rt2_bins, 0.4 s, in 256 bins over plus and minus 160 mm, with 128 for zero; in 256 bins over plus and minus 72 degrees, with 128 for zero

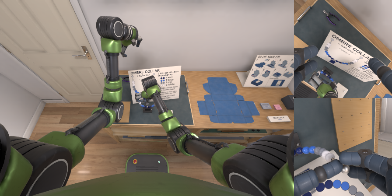R 530 64 982, 2 58 -81, 2 81 58, 0, tips 0 -9 129, 12 4 128, -12 12 131. L 666 96 1328, 41 7 -91, 56 -81 18, 72, tips 0 45 145, 12 -43 147, -12 -44 146. Base. Camera 102 1 1769, 50 1 -87, 1 -100 0

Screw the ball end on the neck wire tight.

0 133 130 128 128 128 44 255 128 128 128 128 128 128 128 128 128 128 128 128 128 128 128 110 128 128 128 128 128 128 128 128 128 128 128 128
